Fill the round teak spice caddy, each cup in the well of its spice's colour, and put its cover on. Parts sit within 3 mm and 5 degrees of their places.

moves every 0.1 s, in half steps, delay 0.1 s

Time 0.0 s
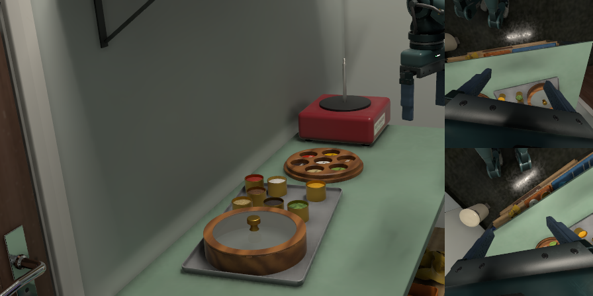C519 R654604631499600500425499434110e726563645 L595597554500600500425500434110e635563495

hold
B502501496
B507504485
B514508470
B520512455
B526514444
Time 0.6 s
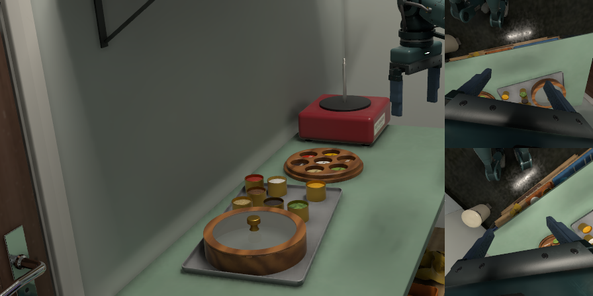C519 R655603635499600500422499438110e727563646 L592597561500600500422500438110e629563500

B530516435
B533517430
B533517428
B532517430
B530516435
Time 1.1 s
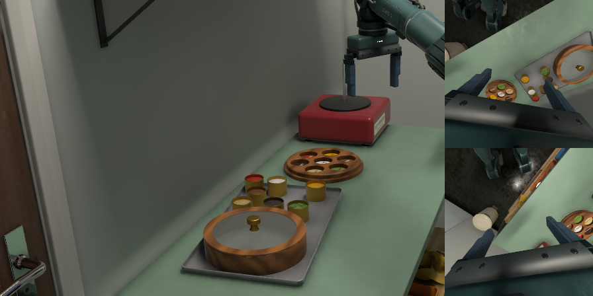C519 R659604658499600500409499459110e732563651 L580597602500600500409500459110e602563533

B526514443
B521511455
B514508468
B508504483
hold
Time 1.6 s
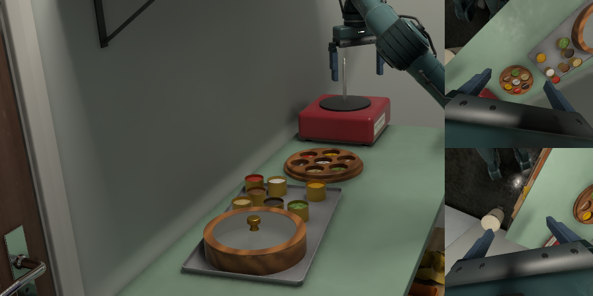C519 R666604676499600500402499478110e736563654 L578597637500600499402500478110e586563564

hold
hold
hold
hold
hold
L494510498500500500493
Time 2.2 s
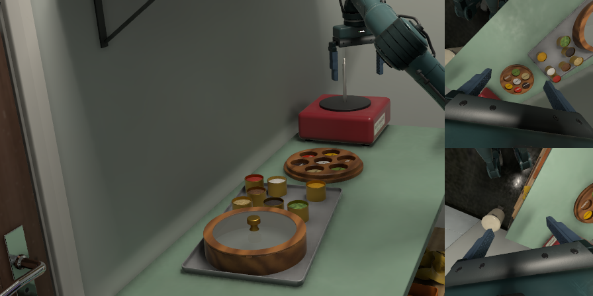C519 R667604676499600500402499478110e737563654 L578597637500600500402500478110e586563565

L486524495500500500485
L474544491
L462562488500500500487
L453580484
L447590482502500501493
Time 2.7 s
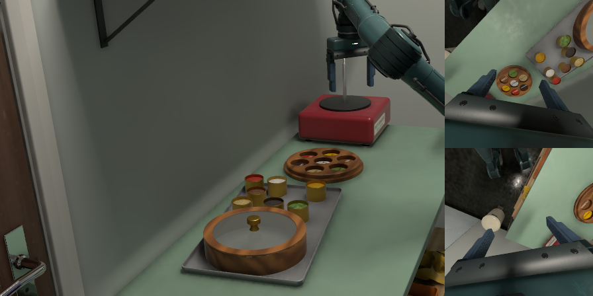C519 R667604676499600500402499478110e737563654 L573606635500600500402500478088e581568563

L444594482e467554477
L444594482500500500492
L445594481
L447594482
L450594484e484540488
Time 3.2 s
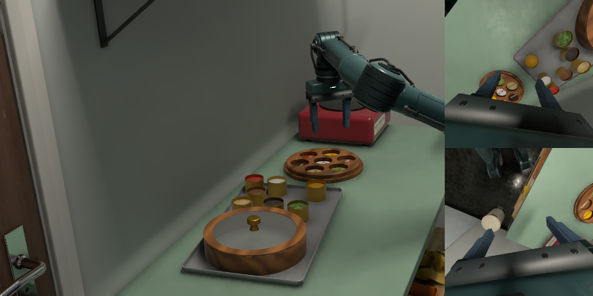C519 R667604676499600500402499478110e737563654 L558631630501600500402501478073e572584557

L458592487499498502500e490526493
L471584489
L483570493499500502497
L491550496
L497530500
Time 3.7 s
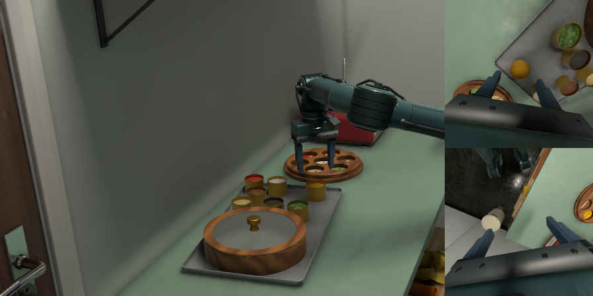C519 R667604676499600500402499478110e737563654 L549655627500600500402500478070e568592555

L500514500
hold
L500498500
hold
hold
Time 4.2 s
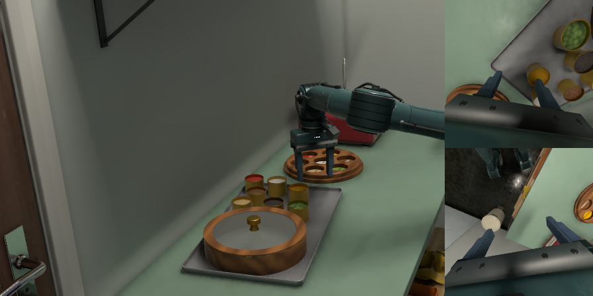C519 R667604676499600500402499478110e737563654 L548659627500600499402500478070e568593555

hold
hold
L469502492
L436502484503500500500
L422504479
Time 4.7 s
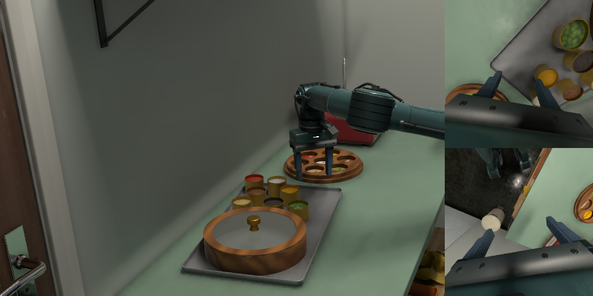C519 R667604676499600500402499478110e737563654 L546659627500600499402500478070e568594555

L431502480
L458502487
L485500497
hold
hold
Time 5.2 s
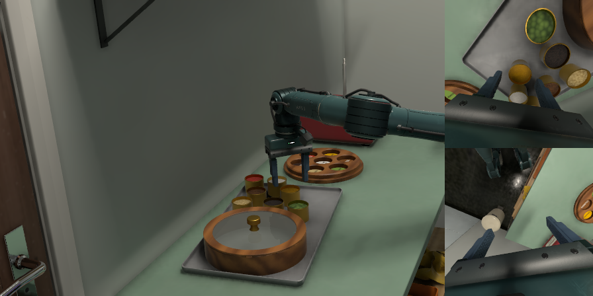C519 R667604676499600500402499478110e737563654 L532660623500600501402500478070e567597556

L498512499
L496524499
L496534499
L497536500
L500532500497500500500
